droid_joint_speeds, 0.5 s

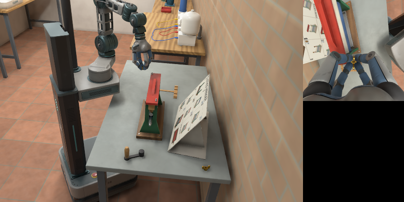R joints -54 123 -9 118 4 58 -161, 264 -187 1035, 5 -24 -97, 4 97 -23, 12, tips 0 -15 156, 15 0 157, 0 16 157, -16 0 157. Torso joints 569. Base. Camera -369 -1373 1693, 42 72 -55, 88 -48 5

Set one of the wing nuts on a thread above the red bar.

[0.33, -0.44, 0.39, -0.57, -0.11, 0.59, 0.24, 1.00, 0.000, 0.000, 0.000, 0.000, 0.000, 0.000, 0.000, 0.000, 0.000, 0.000, 0.000, 0.000, 0.000, 0.000, 0.000, 0.000]
